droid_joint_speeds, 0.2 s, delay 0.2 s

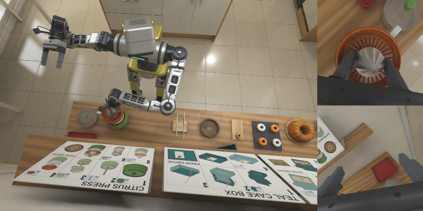R joints -10 68 82 140 -91 92 47, 308 -385 488, 94 2 -33, -9 -94 -32, 110. L joints 81 4 -85 97 -114 79 44, 406 -123 180, 25 -29 -92, -75 -66 0, 56. Torso joints 444. Base. Camera 627 251 1222, -31 -8 -95, -24 97 0

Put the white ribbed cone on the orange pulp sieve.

[0.00, 0.00, 0.00, 0.00, 0.00, 0.00, 0.00, 0.00, -0.06, 0.00, -0.05, -0.02, -0.06, -0.06, 0.00, 0.58, 0.000, 0.000, 0.000, 0.00]
